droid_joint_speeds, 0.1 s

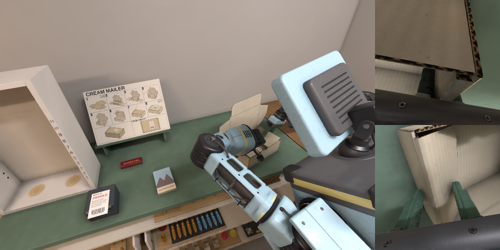R joints 129 51 -99 104 105 -60 44, 545 -175 63, 13 44 -89, -11 90 43, 45. L joints 137 17 -113 108 69 -72 100, 538 50 27, 47 5 -88, -6 100 2, 10. Torso joints 342. Base. Camera 8 561 753, 74 -34 -58, -47 -88 -8

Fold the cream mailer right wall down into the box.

[0.20, -0.14, -0.24, 0.30, -0.79, -0.14, 0.69, 0.63, 0.00, 0.00, 0.00, 0.00, 0.00, 0.00, 0.00, 0.93, 0.000, 0.000, 0.000, 0.00]
